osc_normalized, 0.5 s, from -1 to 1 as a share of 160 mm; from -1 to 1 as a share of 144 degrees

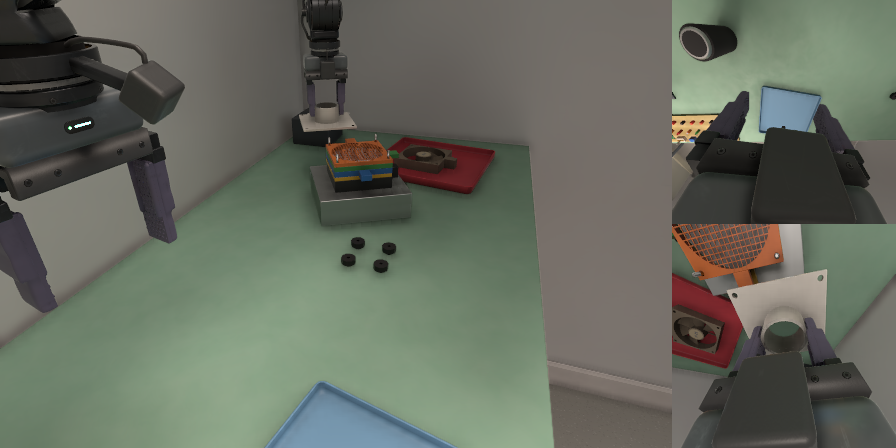R 513 -318 186, 1 0 -100, 75 67 0, 58. L 251 390 269, 0 0 -100, 0 -100 0, 94. Base. Camera -56 527 453, 47 -73 -50, -84 -54 -2

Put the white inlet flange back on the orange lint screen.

[-0.587, 0.333, 0.035, 0.000, 0.000, 0.000, -0.01, 0.000, 0.000, 0.000, 0.000, 0.000, 0.000, -1.00, 0.000, 0.000, 0.000]
